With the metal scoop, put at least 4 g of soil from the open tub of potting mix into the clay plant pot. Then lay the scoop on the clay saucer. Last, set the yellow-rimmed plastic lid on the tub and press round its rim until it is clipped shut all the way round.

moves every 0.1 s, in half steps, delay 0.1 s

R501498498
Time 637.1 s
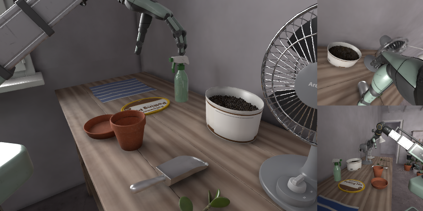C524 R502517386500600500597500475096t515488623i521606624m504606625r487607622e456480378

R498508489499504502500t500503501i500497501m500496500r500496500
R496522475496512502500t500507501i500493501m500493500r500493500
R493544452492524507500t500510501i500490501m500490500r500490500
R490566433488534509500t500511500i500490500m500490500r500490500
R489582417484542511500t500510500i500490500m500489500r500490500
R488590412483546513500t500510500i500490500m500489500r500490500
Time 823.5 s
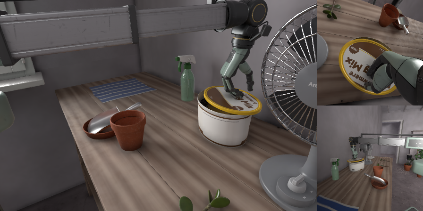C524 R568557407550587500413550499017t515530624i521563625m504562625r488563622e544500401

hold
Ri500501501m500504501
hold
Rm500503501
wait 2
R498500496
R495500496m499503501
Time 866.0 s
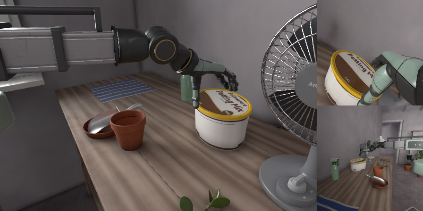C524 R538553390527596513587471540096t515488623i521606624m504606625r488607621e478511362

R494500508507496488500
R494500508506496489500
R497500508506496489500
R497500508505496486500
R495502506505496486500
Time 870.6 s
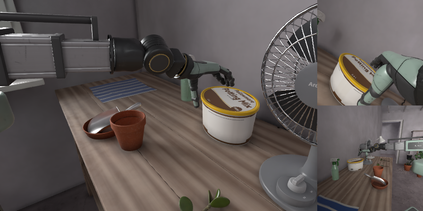C524 R537550394535592518581461543096t515490623i521606624m504606625r488607621e475512362

R434392454491500518500t500499500
R433406456493500517500
R440424460492500514500
R457448471494500511500
R477470481
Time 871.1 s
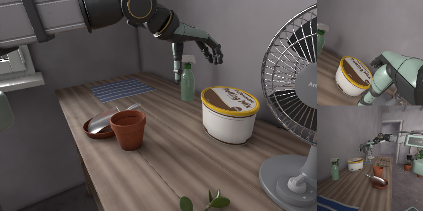C524 R524530385523597512586474545096t515488623i521606624m504606625r488607621e467491357

hold
R498496496
hold
hold
hold
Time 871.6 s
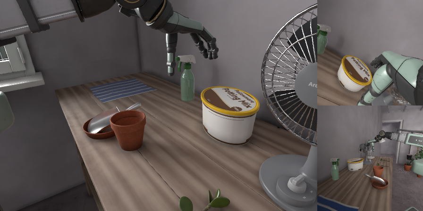C524 R521526383520597511586477545096t515488623i521606624m504606625r488607621e465487355

hold
hold
hold
hold
hold
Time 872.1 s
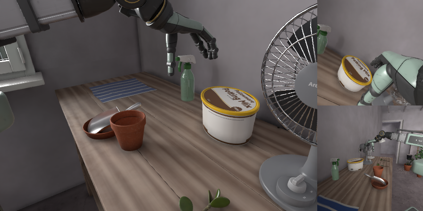C524 R521526383520597511586477545096t515488623i521606624m504606625r488607621e465487355

done
